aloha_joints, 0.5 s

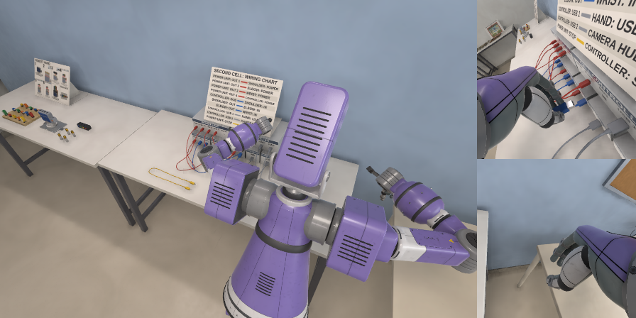R joints 82 71 -68 127 41 -88 94, 467 -306 192, 7 6 -100, 78 -62 2, 25, tips 15 27 124, 24 67 125, 7 66 125, -10 41 66. L joints 75 47 -51 90 28 -113 114, 539 382 165, 11 2 -99, 0 -100 -2, 10, tips 14 -35 124, 24 -59 125, 7 -60 125, -10 -43 56. Torso joints 468. Base. Camera -438 -95 1113, 64 34 -69, 45 -89 -3
[1.317, 0.825, -0.893, 1.577, 0.494, -1.972, 1.987, 0.10, 0.014, -0.035, 0.124, 0.024, -0.059, 0.125, 0.007, -0.060, 0.125, -0.010, -0.043, 0.056, 1.434, 1.244, -1.183, 2.211, 0.716, -1.529, 1.644, 0.26, 0.015, 0.027, 0.124, 0.024, 0.067, 0.125, 0.007, 0.066, 0.125, -0.010, 0.041, 0.066, 0.468, 0.000, 0.000, 0.000]

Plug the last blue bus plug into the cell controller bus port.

[1.266, 0.821, -0.898, 1.560, 0.472, -1.921, 2.009, 0.00, 0.016, -0.054, 0.117, 0.023, -0.051, 0.122, 0.006, -0.048, 0.119, -0.010, -0.043, 0.056, 1.434, 1.244, -1.183, 2.210, 0.716, -1.529, 1.644, 0.27, 0.015, 0.026, 0.124, 0.024, 0.066, 0.125, 0.007, 0.066, 0.125, -0.010, 0.041, 0.066, 0.468, 0.000, 0.000, 0.000]
